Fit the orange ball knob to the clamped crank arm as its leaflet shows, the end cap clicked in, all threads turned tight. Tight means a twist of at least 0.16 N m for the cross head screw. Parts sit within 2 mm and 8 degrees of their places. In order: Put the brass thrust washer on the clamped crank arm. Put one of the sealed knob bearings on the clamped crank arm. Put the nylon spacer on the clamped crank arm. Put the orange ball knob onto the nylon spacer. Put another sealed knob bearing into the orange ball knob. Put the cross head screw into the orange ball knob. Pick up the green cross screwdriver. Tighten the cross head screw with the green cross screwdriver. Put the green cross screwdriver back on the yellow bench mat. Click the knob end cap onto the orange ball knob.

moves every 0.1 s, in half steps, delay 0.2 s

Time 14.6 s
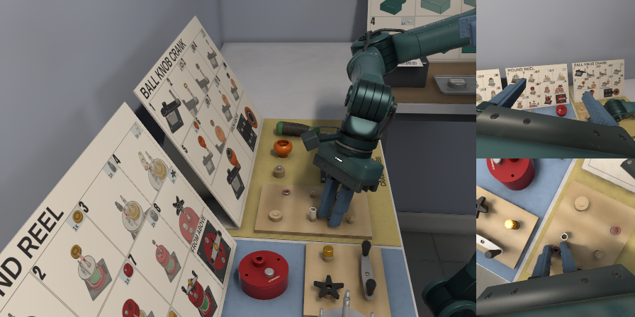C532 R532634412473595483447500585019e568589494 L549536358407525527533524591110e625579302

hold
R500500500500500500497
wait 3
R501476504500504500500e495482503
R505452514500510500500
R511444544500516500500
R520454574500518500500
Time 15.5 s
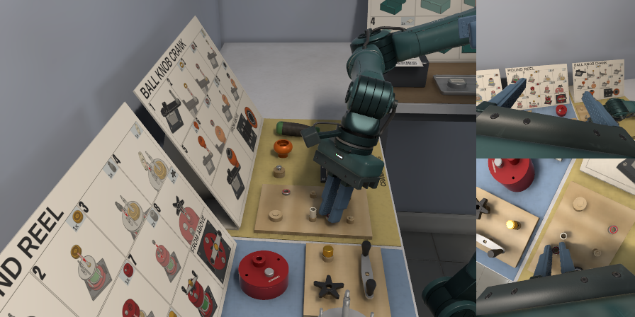C532 R532631413472594483449500586015e567588495 L548536358407525527533524591110e625579302

R524462593500520500500
R526468599500520500500
R527472601500520500500
R527474601502520499500
R527482601502520499500
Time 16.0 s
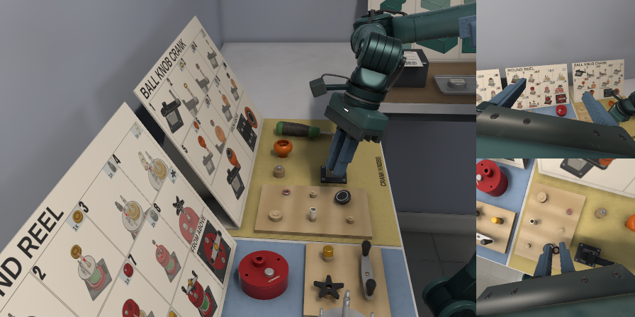C532 R538620433469594487464501593015e571583510 L549536358407525527533524591110e626579302

R526492599502520499500
R523502589502518499500
R519508572500514500500
R514512551500510500500
R511510536502506499500
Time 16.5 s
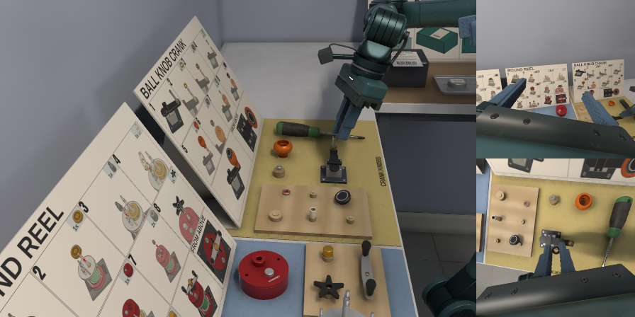C532 R544617458468594493481500598015e584579531 L549536358407525527533524591110e626579302

R507506520502504499500
R502502510
R501500504
hold
hold
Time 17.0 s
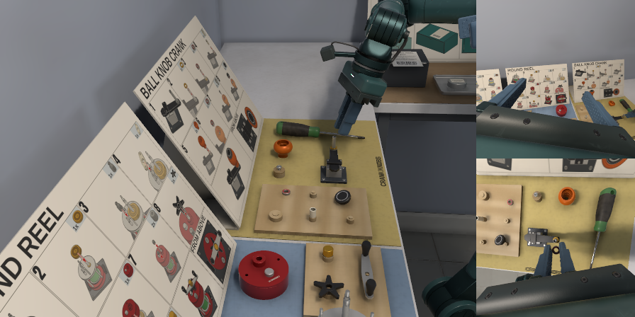C532 R546619465467594495485500599015e591578538 L549536358407525527533524591110e626579302

R490502500
R480504497
R479504495
R485504496
R490506500
R496508501
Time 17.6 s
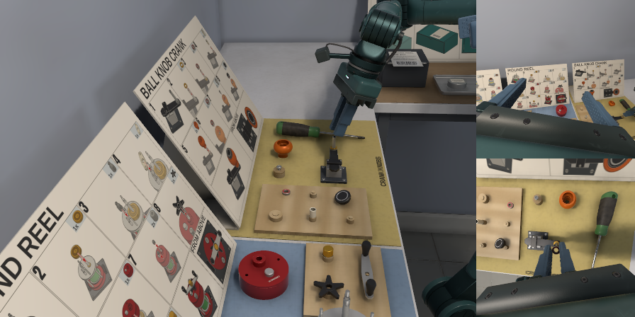C532 R543620465468595495485500599015e590578537 L548536358407525527533524591110e626579302

R500508500
R500506500
R500506500
hold
hold
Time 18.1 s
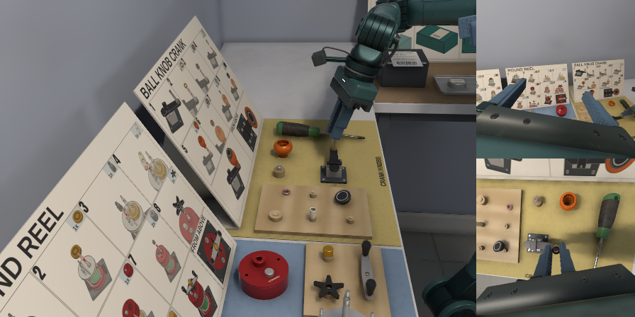C532 R542621464467594495485500599015e589579536 L549536358407525527533524591110e626579302

hold
R500512500
R500522500
R500526500
R500520500
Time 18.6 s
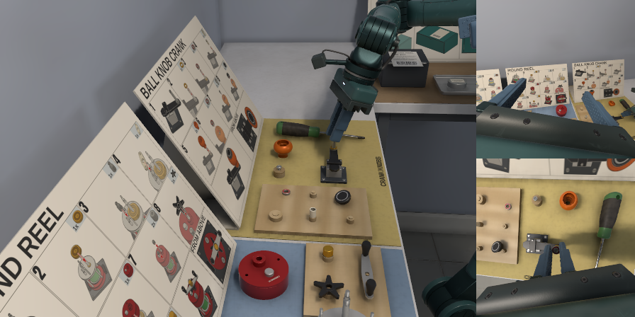C532 R542624465468594495485500599015e590579536 L549536358407525527533524591110e626579302

R500514500
R500506500500500500509
R500502500
hold
hold
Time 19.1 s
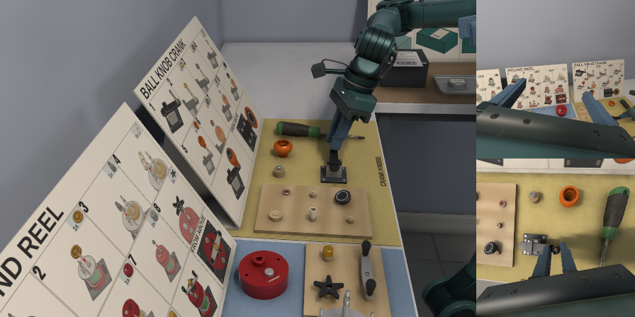C532 R542627465468594495485500599023e590581536 L549536358407525527533524591110e626579302

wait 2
R500476500500496500500
R498452494500492500497
R491444470498488501500
R483456441500484500500e453492457
R475478415500482500500
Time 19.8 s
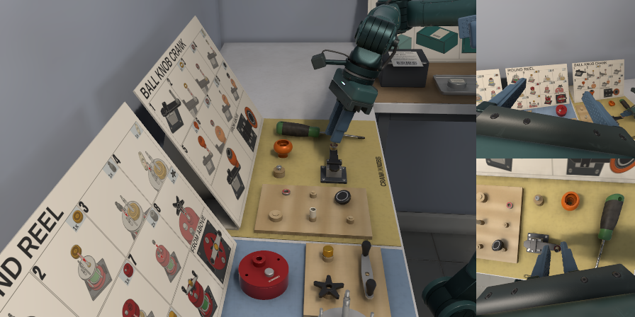C532 R542621463468594494481500598021e590580536 L549536358407525527533524591110e625579302

R473496402500482500500
R472506397498482501500
R471508396498482501500
R469508397498482501500
R472508400500484500500
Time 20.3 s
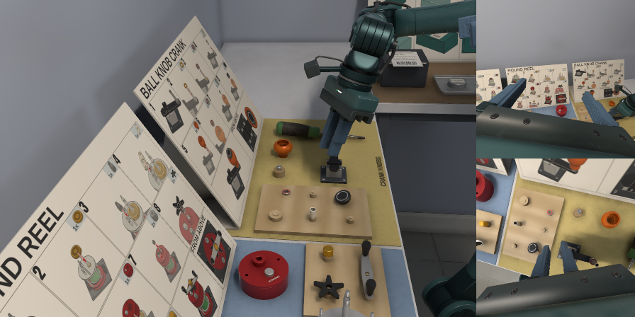C532 R535618440469594488465501594021e575581519 L548536358407525527533524591110e625579302

R474512414501486502500
R475518430500486503500
R479522453498490501500
R486524473498494501500
R492518489498496501500
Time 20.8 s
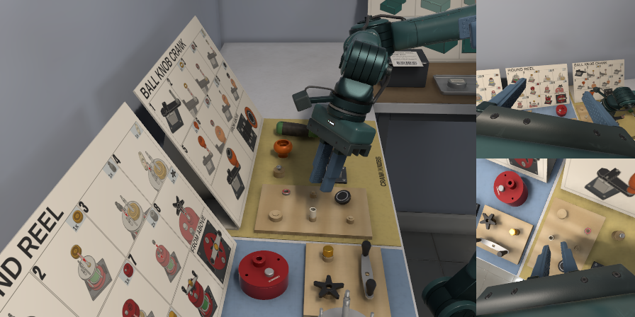C532 R528621417471594484453500588021e567583498 L549536358407525527533524591110e625579302

R496512498
hold
R500502500
hold
hold
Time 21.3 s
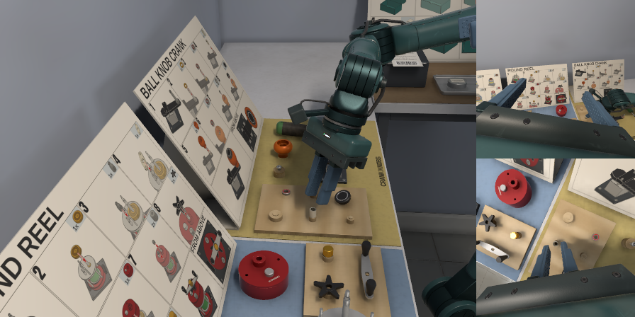C532 R527625415471594483451500587021e566584495 L549536358407525527533524591110e625579302

R496516498
R491530494
R490532492
R491524494
R496514498
R497508500
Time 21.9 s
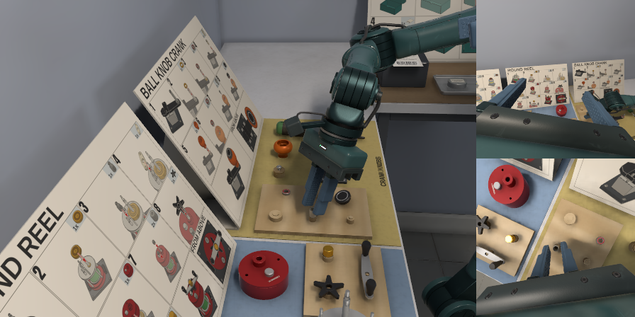C532 R525630414471594483451500587021e567586494 L548536358407525527533524591110e625579302

hold
hold
R500500500500500500497
hold
R500500500500500500497
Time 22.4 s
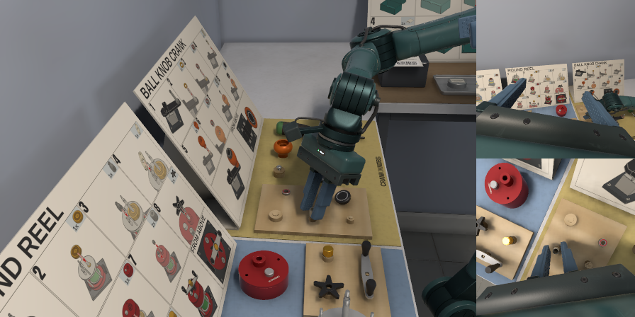C532 R525631414471594483451500587021e567587494 L549536358407525527533524591110e625579302

R500500500500500500497
R500500500500500500497
R500500500500500500497
R500500500500500500497
R500500500500500500497
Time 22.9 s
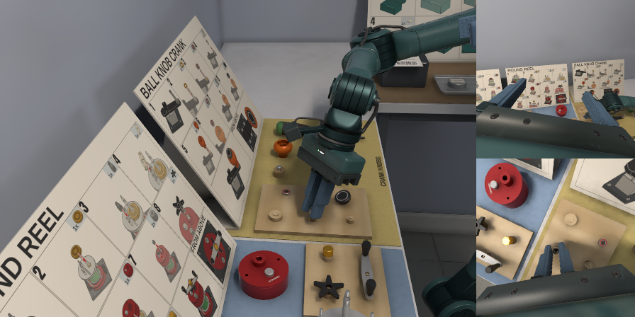C532 R525631414471594483451500587012e567587494 L549536358407525527533524591110e625579302

hold
hold
R500500500500500500497
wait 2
R500480500
R502458503500502500500
R510444525500508500500
R521446554500514500500
